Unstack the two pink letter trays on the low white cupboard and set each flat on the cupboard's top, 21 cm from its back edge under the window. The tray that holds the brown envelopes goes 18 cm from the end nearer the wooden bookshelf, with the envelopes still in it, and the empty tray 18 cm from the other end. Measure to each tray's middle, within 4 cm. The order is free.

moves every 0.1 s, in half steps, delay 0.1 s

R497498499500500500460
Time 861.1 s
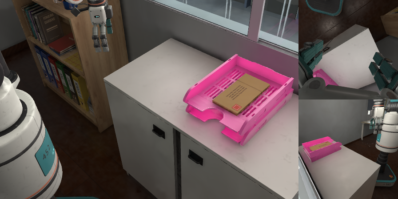C541 R441659515500600500502500600120e387521449

R507498497500498500460
R522500496500494500460
R548502492500490500460
R577504490500484500463
R596506489500480500500
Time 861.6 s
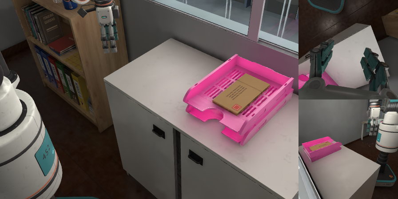C541 R449660515500600500495500600074e390522450

R602508487502478499500
R604508486501478497500
R604508486499478498500
R605508488499478498500
R605508488499478498500
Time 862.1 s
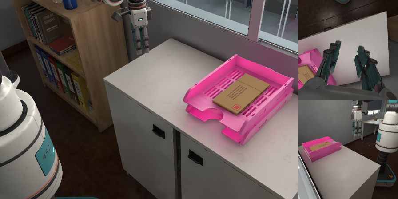C541 R479663512499600500475500597045e405529455

R605510488499478498500
R605512488501476497500
R605514488501476497500
R605514488501478497500
R605518488499478498500
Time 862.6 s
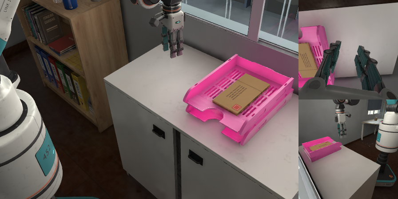C541 R512668508499600500452499588045e426542458

R603520489499478498500
R601526489501478497500
R598532488501478497500
R588540490501480497500
R576548492499482498500
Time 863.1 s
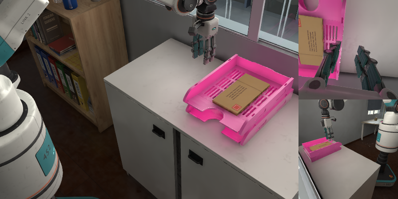C541 R540677505499600500435499576045e444561459

R552544495499488498500
R525534497
R504518499
R497504499
hold
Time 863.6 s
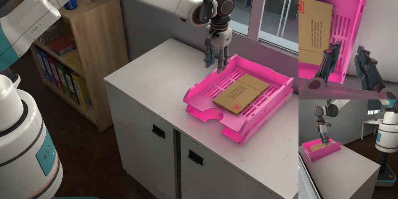C541 R547685505500600500431500572045e449570460

hold
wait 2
R497494497
R497492497
hold
R497496499
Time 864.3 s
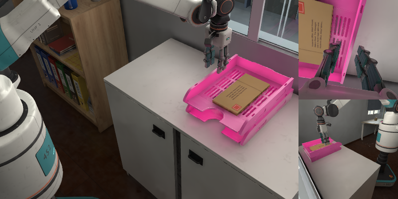C541 R547685505500600500431500572045e449570460

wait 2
R492514501
R489536504
R491554505
R496560501
R497548499
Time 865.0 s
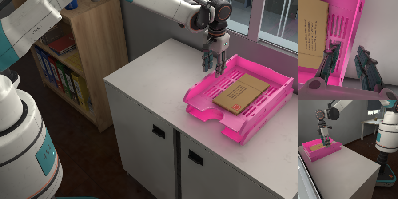C541 R546695506500600500431500572045e452576462

R497528497
R497510497
hold
hold
R497496499500500500460
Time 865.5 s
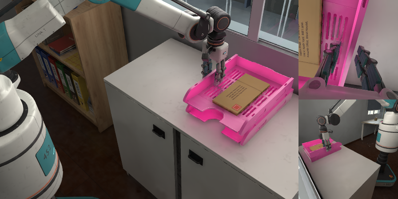C541 R545701506500600500431500572045e453578463

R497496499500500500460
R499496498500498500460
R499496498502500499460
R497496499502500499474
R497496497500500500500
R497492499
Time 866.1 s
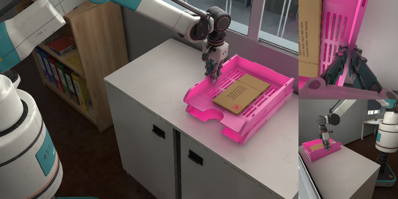C541 R545701506500600500431500572009e453578463

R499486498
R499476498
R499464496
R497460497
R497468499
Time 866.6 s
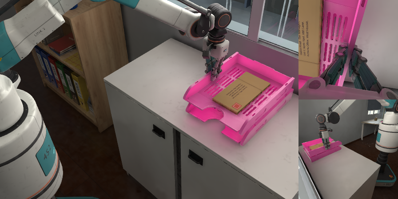C541 R546696506499600501431499572011e451575462

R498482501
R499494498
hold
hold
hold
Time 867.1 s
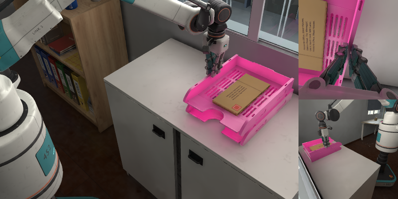C541 R545693506500600500431500572011e451574462

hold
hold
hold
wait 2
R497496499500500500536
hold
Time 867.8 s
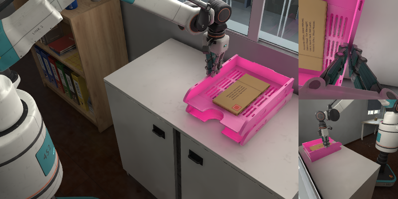C541 R545693506500600500431500572009e451574462

hold
hold
hold
R499508498
R499526496
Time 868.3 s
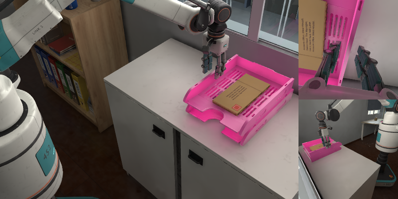C541 R545693506500600500431500572046e451574462

R500534496
R500530496
R499518496
hold
R497496499
